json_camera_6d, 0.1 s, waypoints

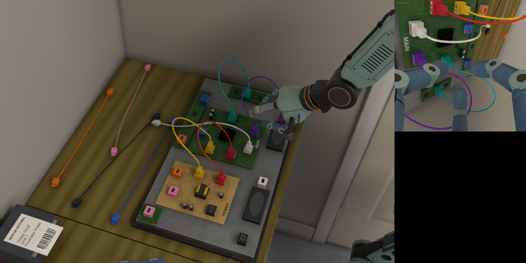R 162 -43 1224, -62 21 76, -49 -85 -16, 31, tips 0 -23 147, 20 11 147, -21 12 146. Base. Camera 1907, 0 -65 -76
{"arm": {"position": [0.162, -0.043, 1.224], "rotation": [-0.614, 0.475, -0.630, -0.494, -0.854, -0.163], "gripper": 0.031, "thumb": [0.000, -0.023, 0.147], "index": [0.020, 0.011, 0.147], "middle": [-0.021, 0.012, 0.146]}, "base": [0.000, 0.000, 0.000]}

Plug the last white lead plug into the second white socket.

{"arm": {"position": [0.110, -0.067, 1.233], "rotation": [-0.777, 0.152, -0.612, -0.202, -0.979, 0.014], "gripper": 0.031, "thumb": [0.000, -0.023, 0.146], "index": [0.021, 0.013, 0.146], "middle": [-0.022, 0.012, 0.146]}, "base": [0.000, 0.000, 0.000]}
